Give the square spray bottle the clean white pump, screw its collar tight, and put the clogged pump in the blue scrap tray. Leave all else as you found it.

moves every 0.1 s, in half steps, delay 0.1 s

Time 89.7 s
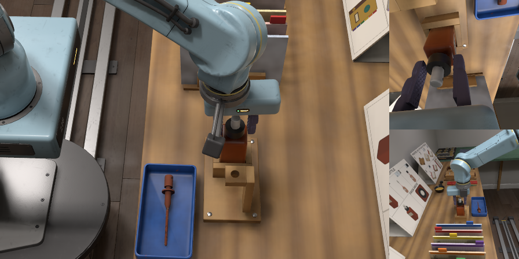C556 R508692378500600500401500487038e437608398

R509502489500410500500e497516463
R510500496500432500462e498514467
R507500499500458500500
R504500502
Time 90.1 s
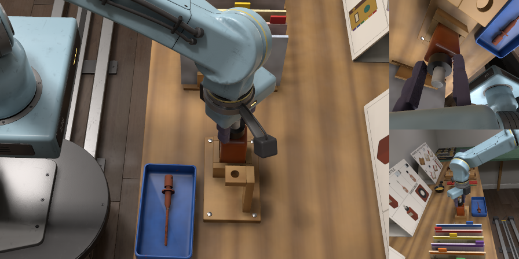C556 R510692375500600500430500429038e436611391

hold
hold
hold
hold
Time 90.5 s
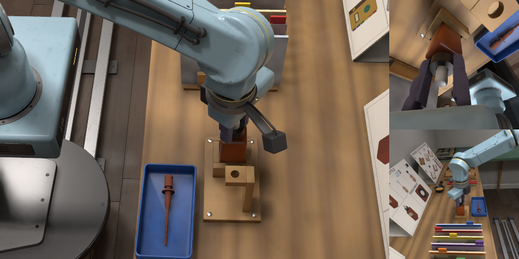C556 R511692375500600500435500424029e436611390

R498500501500518500500
R497500503500544500500
R495500507500572500500
R495500510500590500500
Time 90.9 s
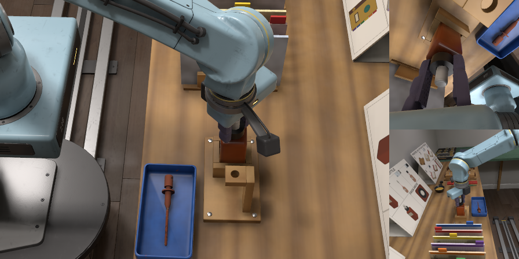C556 R510692376500600500424500435029e437611391

R498500513500602500500
R499500514499604498500
R501500513499604498500
R503500513499602498500
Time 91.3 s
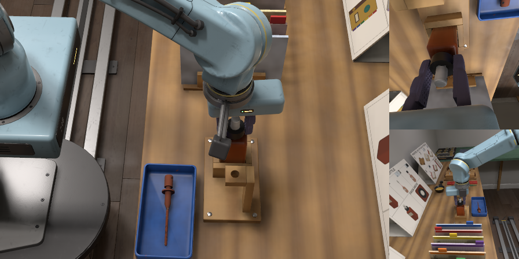C556 R509692378499600500400499503029e438609398

R506500510500602500500
R509500511500602500500
R511500506499600498500
R512500505499604498500
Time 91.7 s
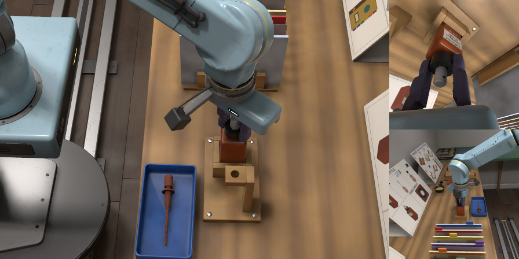C556 R510692381499600501431499572029e441607403

R514500504499606498500
R514500501499604498500
R514500498499606498500
R513502497499606498500e515506511
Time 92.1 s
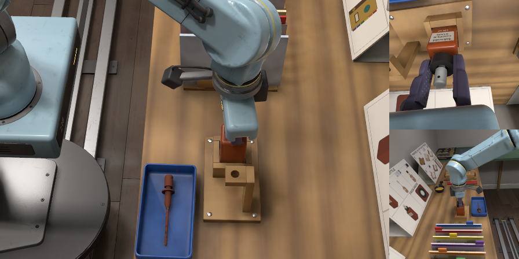C556 R513692382500600501503499600029e444608408

R513502494498604501500
R511500491500606500500
R508500491499604498500
R505500488499604498500
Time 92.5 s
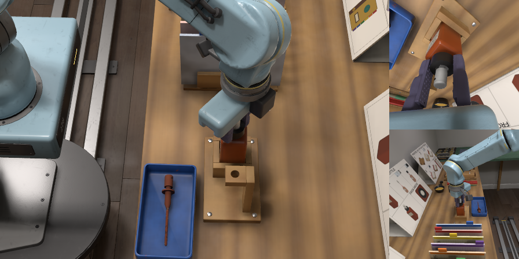C556 R516692381500600501575500567029e448609411

R504500486500606500500
R501500486500606500500
R498500489500606500500
R495500488500606500500
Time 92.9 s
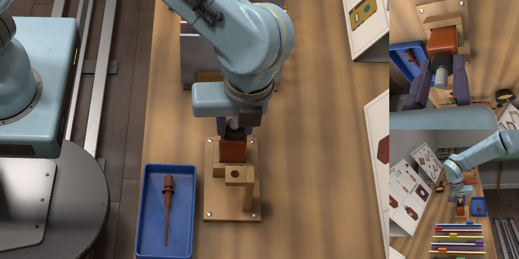C556 R517692378500600500600500492029e451610414

R494500490500606500500
R492500491500604500500
R489500494500604500500e508500515
R488500495500606500500e505498514
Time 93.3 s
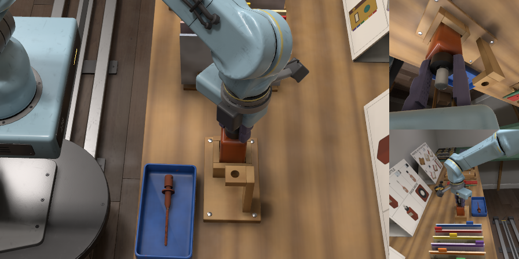C556 R515692375500600500564500423029e454610418

R487500498500606500500
R487500501500606500500
R487500503499606498500
R488500505500606497500
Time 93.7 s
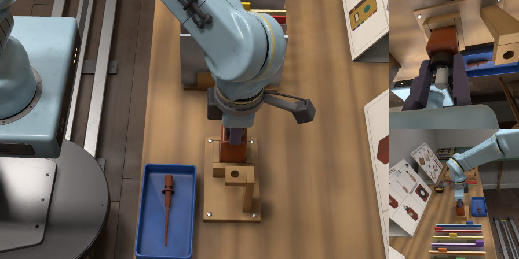C556 R513692375500600500489500401029e455610423

R490500506502594499500
R494500508500578500500
R495498507499562498500e515508532
R497498508499552498500e523514541
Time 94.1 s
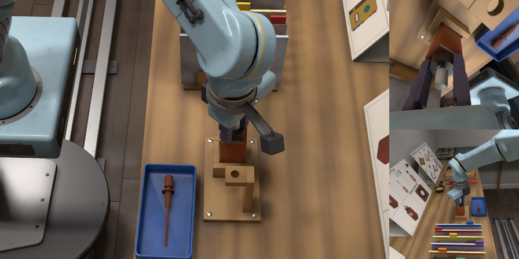C556 R510693376500600500427500432029e457611429

R498498507500536500500e520514533
R500498503500516500500
hold
hold
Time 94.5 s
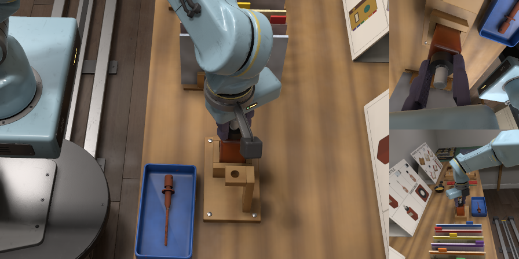C556 R510693376500600500412500452029e461613435

R501498502500502500513
hold
hold
R500500500500502500500
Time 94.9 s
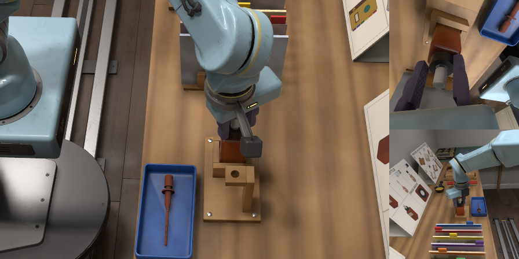C556 R510692377500600500412500453042e461613435

R499498498500500500500
R497488497500492500500e500500506
R496472495500482500503e495498507
R498446494500474500500e482486500
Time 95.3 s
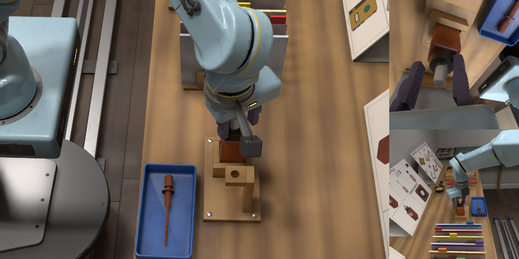C556 R510691376500600500413500451042e461613435

R498426494497464497508
R495428497491448489500
R494440502484432482504
R493448504480426480500
